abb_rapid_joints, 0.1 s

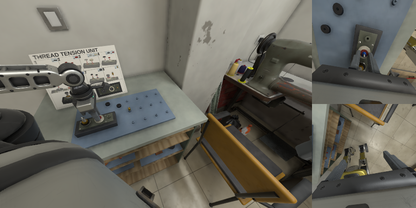R joints 131 57 -96 129 -55 98 -106, 282 -192 295, 0 0 -100, 0 -100 0, 110. L joints 71 110 -86 131 86 -75 -17, 238 427 82, 0 0 -100, -62 -78 0, 22. Torso joints 434. Base. Head 30 45. Camera 111 41 459, 61 35 -71, 50 -87 0
T_ROB_R: MoveAbsJ [130.9,56.6,-95.8,129.2,-54.6,97.8,-106.2], vmax, fine, tool0;
T_ROB_R: g_MoveTo 110.0;
T_ROB_L: MoveAbsJ [71.0,110.1,-86.1,130.5,85.8,-75.2,-17.2], vmax, fine, tool0;
T_ROB_L: g_MoveTo 22.1;
Set_torso [433.6];
Set_base [0.0,0.0,0.0];
Set_head [29.9,44.9];

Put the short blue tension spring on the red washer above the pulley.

T_ROB_L: g_MoveTo 27.3;
Set_base [0.0,0.1,0.0];
